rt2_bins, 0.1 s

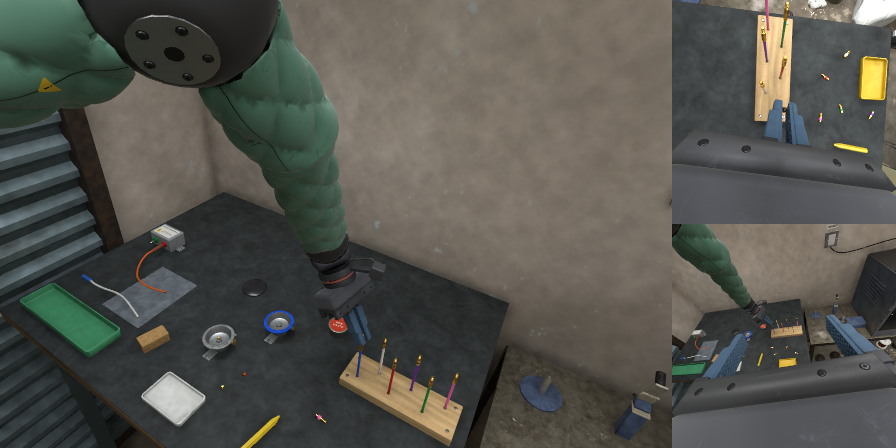R 636 -121 560, 53 78 -34, 84 -55 5, 110. L 785 342 144, 35 -35 -87, -72 -69 -1, 7. Camera 648 -154 727, 12 83 -54, 99 -11 6

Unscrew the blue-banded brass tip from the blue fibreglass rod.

0 128 128 128 128 128 128 0 127 128 128 127 127 150 255
